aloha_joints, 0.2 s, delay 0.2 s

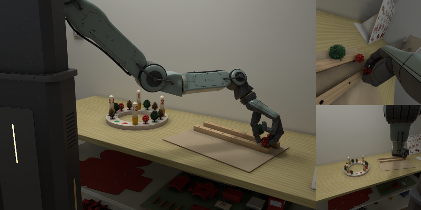R joints 57 39 53 -30 -64 34, 403 -659 58, -17 -4 -98, 3 -100 3, 25, tips 20 34 149, 31 78 150, 8 79 150, -13 48 75. Torso joints 647. Base. Camera -813 -559 506, 93 26 -26, 27 -96 1
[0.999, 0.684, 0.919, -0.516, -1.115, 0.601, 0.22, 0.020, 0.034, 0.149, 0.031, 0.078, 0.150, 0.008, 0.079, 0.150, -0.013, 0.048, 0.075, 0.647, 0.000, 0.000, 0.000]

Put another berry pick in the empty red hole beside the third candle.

[0.998, 0.679, 0.966, -0.507, -1.152, 0.580, 0.09, 0.020, 0.044, 0.146, 0.030, 0.072, 0.149, 0.008, 0.075, 0.148, -0.013, 0.050, 0.070, 0.647, 0.000, 0.000, 0.000]
